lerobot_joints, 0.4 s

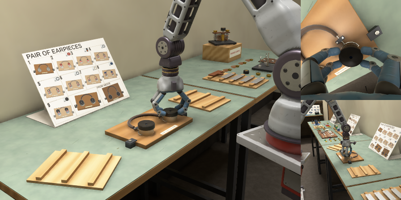R joints 77 33 121 0 25 122, 379 -451 865, 0 0 -100, -95 32 0, 44, tips 18 -31 131, 18 30 131, -18 30 131, -18 -30 131. Torso joints 428. Camera 1047 502 1336, -49 -80 -34, -85 53 -2
{"j1.pos": 76.9, "j2.pos": 33.4, "j3.pos": 121.4, "j4.pos": -0.1, "j5.pos": 25.1, "j6.pos": 121.7, "grip.pos": 35, "thumb_x.pos": 18.3, "thumb_y.pos": -30.6, "thumb_z.pos": 131.0, "index_x.pos": 18.4, "index_y.pos": 29.6, "index_z.pos": 131.3, "middle_x.pos": -18.4, "middle_y.pos": 29.9, "middle_z.pos": 131.3, "ring_x.pos": -18.4, "ring_y.pos": -29.7, "ring_z.pos": 131.0, "t1.pos": 427.8}

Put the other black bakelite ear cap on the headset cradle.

{"j1.pos": 76.9, "j2.pos": 33.5, "j3.pos": 121.4, "j4.pos": 0.0, "j5.pos": 25.0, "j6.pos": 164.1, "grip.pos": 23, "thumb_x.pos": 18.4, "thumb_y.pos": -25.7, "thumb_z.pos": 129.0, "index_x.pos": 18.4, "index_y.pos": 21.6, "index_z.pos": 128.3, "middle_x.pos": -18.4, "middle_y.pos": 21.9, "middle_z.pos": 128.3, "ring_x.pos": -18.4, "ring_y.pos": -20.7, "ring_z.pos": 128.0, "t1.pos": 427.7}
